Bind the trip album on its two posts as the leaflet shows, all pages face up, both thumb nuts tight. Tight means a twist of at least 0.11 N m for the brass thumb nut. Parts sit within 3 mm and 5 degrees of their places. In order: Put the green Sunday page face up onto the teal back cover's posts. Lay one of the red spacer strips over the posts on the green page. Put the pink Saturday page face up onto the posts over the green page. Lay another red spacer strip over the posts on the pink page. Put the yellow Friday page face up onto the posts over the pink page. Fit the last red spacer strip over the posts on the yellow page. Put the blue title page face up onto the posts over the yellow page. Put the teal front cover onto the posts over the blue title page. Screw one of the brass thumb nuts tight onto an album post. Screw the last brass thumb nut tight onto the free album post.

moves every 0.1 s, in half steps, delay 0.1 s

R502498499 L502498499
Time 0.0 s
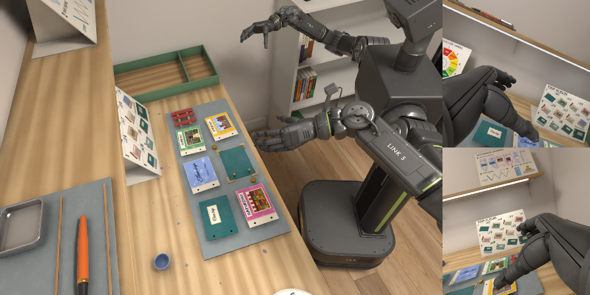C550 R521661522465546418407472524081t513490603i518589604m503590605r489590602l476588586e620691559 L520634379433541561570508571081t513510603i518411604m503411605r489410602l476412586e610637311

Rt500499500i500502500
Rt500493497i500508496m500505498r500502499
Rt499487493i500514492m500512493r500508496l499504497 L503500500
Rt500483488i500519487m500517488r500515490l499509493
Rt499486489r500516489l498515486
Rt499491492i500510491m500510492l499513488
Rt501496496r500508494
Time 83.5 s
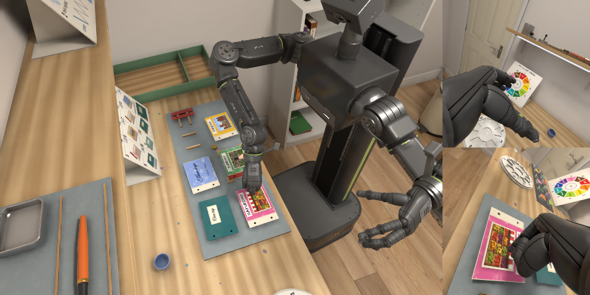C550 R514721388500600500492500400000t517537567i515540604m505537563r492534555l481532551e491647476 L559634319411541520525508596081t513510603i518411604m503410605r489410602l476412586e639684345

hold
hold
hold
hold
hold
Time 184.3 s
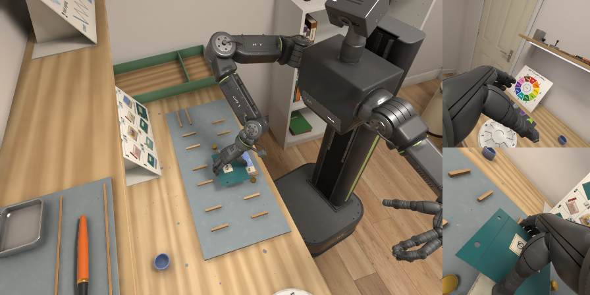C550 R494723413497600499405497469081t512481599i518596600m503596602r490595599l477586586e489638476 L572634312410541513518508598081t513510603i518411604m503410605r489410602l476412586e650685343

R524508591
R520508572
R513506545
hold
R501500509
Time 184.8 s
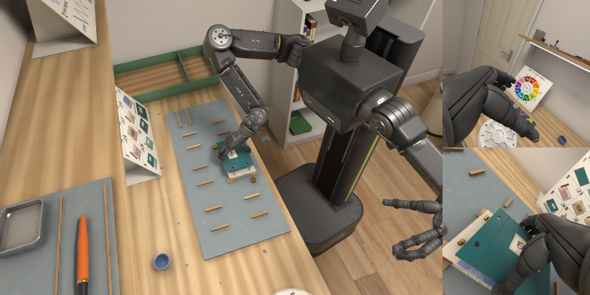C550 R498725429497600499405497469081t513481599i518596600m503596602r490595599l477587586e487637487 L572634312410541513518508598081t513510603i518411604m503410605r489410602l476412586e650684343

hold
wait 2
R502502493
R507504485
R509506479498500501500
R509508479
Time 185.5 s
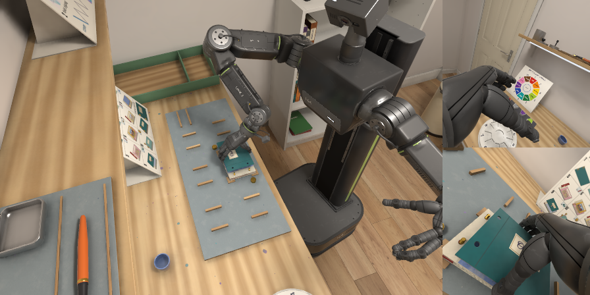C550 R498725428497600500405497469081t513481599i518596600m503596602r490595599l477587586e487638486 L572634312410541513518508598081t513510603i518411604m503410605r489410602l476412586e650684343

R507508485497500500500
R502506493
R500504500
R501504502
R501504502
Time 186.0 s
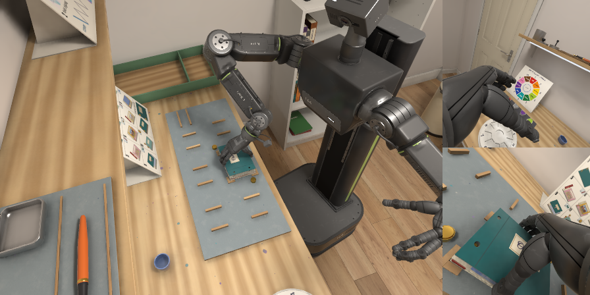C550 R499727424497600499405497469081t513481599i518596600m503596602r490595599l477587586e487640483 L572634312410541513518508598081t513510603i518411604m503410605r489410602l476412586e650684343

R501504502
hold
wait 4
R500500503
R500502503
R501504502
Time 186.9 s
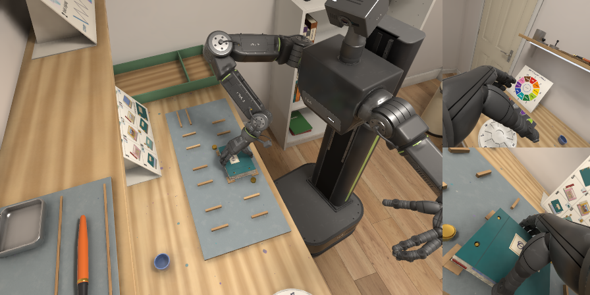C550 R499728424497600499405497469081t513481599i518596600m503596602r490595599l477587586e487641482 L572634312410541513518508598081t513510603i518411604m503410605r489410602l476412586e650684343

R501504502e501498494
hold
hold
hold
R501502504
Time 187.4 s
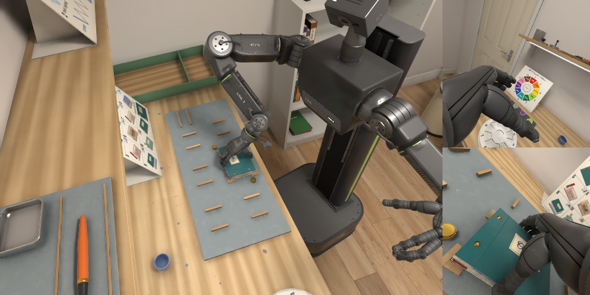C550 R499729424497600499405497469081t513481599i518596600m503596602r490595599l477587586e487641482 L572634312410541513518508598081t513510603i518411604m503410605r489410602l476412586e650684343

R501506504
R501508504
R501508502
R501506502
hold
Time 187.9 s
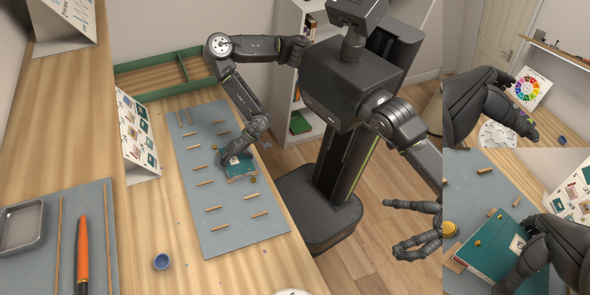C550 R499730425497600499405497469081t513481599i518597600m503596602r490595599l477587586e487642482 L572634312410541513518508598081t513510603i518411604m503410605r489410602l476412586e650684343

Rt498502501m500498501
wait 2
Rt499501500i500499500m500499500r500498501
Rt501500500i500501500m500500499r500501500l500501500
Rt500499499i500501499m500501499r500501499
Rt499498499i500502499m500502499r500502499l500501499
Rt499498498i500502498m500503498r500502498l500502499
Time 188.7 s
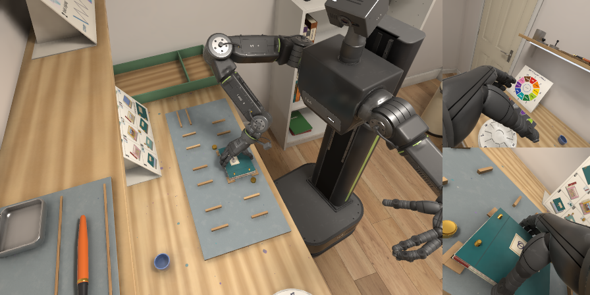C550 R499730425497600499405497469081t513480598i518598600m503597601r490596599l477588586e487642481 L572634312410541513518508598081t513510603i518411604m503410605r489410602l476412586e650684343

Rt498497498i500503498m500504498r500503498l500503498
Rt501496497i500505496m500506496r500507495l500508494
Rt501497498i500504497l500510492
Rl499509492
Rr500501499
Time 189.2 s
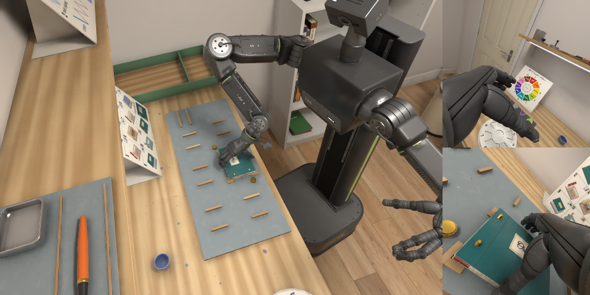C550 R499730425497600499405497469081t513475595i518603595m503603597r490604594l477596580e487642481 L572634312410541513518508598081t513510603i518411604m503410605r489410602l476412586e650684343

R500492503l499503497
R501482502
R501472502e505474504
R501466502e510464500
R500464503e515454497
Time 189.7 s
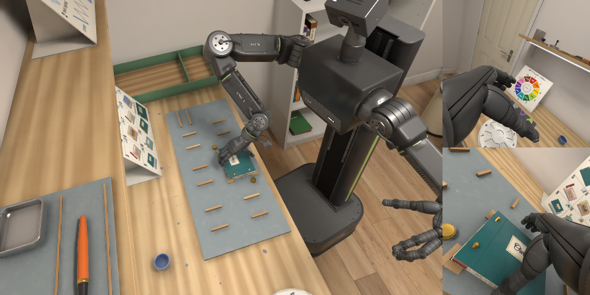C550 R499727424497600499405497469081t513475595i518603595m503604596r490604594l476599577e487640482 L571634312410541513518508598081t513510603i518411604m503410605r489410602l476412586e650684343

R500462503e516452498
R500468503
R501478502
hold
hold
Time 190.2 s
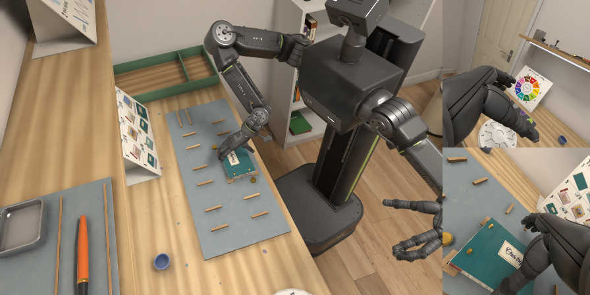C550 R499721424497600499405497469081t513475595i518603595m503604596r490604594l476599577e489632482 L572634312410541513518508598081t513510603i518411604m503410605r489410602l476412586e650684343

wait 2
Rt500502501i500498502m500499500r500499501
Rt501506504i501494505m501496503r499484504l500494505
Rt502510506i502489507m501491506r500446496l502467513
Rt499512507i502488507m502488508r501435474l505441498
Rt500509505i501491505m501489506r503451459l506442470
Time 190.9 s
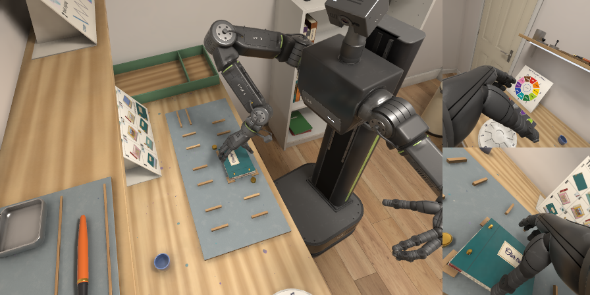C550 R499721424497600499405497469081t514482599i519596601m504598601r489567597l477579589e489631482 L572634312410541513518508598081t513510603i518411604m503410605r489410602l476412586e650684343

Rr502480465l505467463
Rt500502501r501496483l501493475
Rl500500493
B500499499
Rt500501500l500500498 B499495489
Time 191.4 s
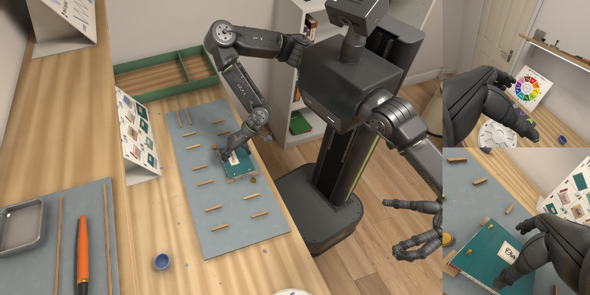C550 R499721424497600499405497469081t513489603i520589604m505589605r492534556l482533553e489631482 L571634312410541513518508598081t513510603i518411604m503410605r489410602l476412586e650684343

R501500504 B498487472
B496478455
Rl501500499 B495473445
B495473445
B496478454
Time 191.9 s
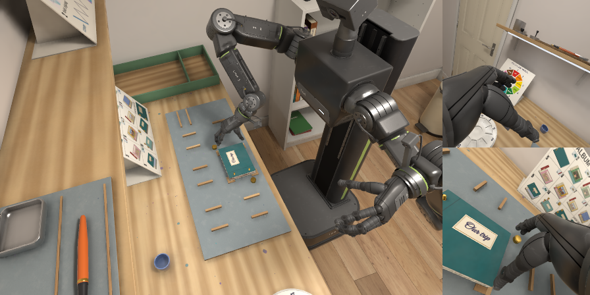C550 R492721449497600499402497482081t513490603i520589604m505589605r492534556l482533551e490632504 L548634328413541526532508594081t513510603i518411604m503410605r489410602l476412586e633684346

B497486471
R505498494501500502500
hold
hold
hold
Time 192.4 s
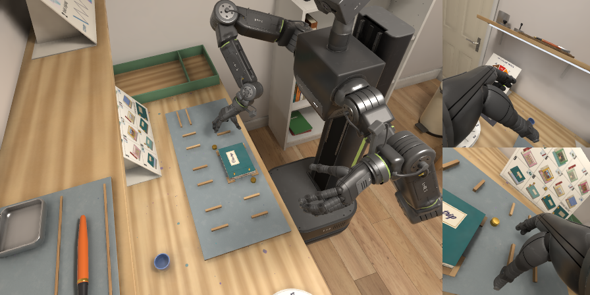C550 R491721461497600499401497489081t513490603i520589604m505589605r492533556l482533551e493632520 L537634336415541532538508592081t513510603i518411604m503410605r489410602l476412586e621685350

hold
hold
hold
hold
R510496476500490500500t500506501i500496501m500495500
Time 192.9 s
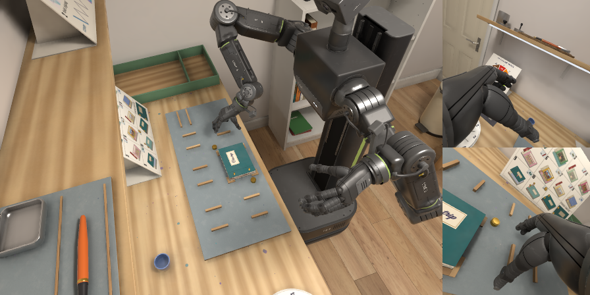C550 R490721461497600499401497489081t513490603i520589604m505589605r492533556l482533551e493632519 L537634336415541532538508592081t513510603i518411604m503410605r489410602l476412586e621684350

R520492449500478500500t500511501i500490501m500490500
R531490420500468500500t500512501i500488501m500488500e505494442
R537488404502460499500t500509501i500489500m500488500e508494433
R539488395500456497500t500506501i500489500m500488500e511498427
R540490392500456497500t500504499i500489500m500488500e504514438
